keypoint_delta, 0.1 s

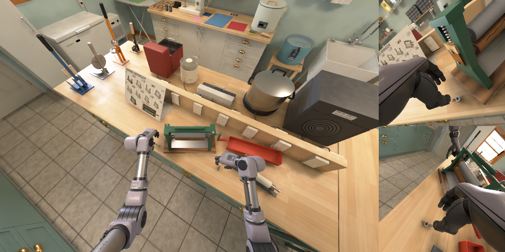R 199 788 178, -4 100 -1, -86 -3 50, 34, tips 15 22 125, 23 71 125, 5 71 125, -11 40 66, -27 37 59. L -232 789 348, 4 100 4, -25 5 -97, 35, tips 15 -22 124, 23 -71 125, 5 -71 125, -11 -40 66, -27 -38 59. Base. Head 0 60. Camera 902, 0 87 50, 100 0 0

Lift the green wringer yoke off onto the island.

R500500500496501502504501498t500500500i500500500m500500500r500500500l499500499 L500500500498501496501500505t500504502i500494501m500505498r500500500l500500500 B500500500
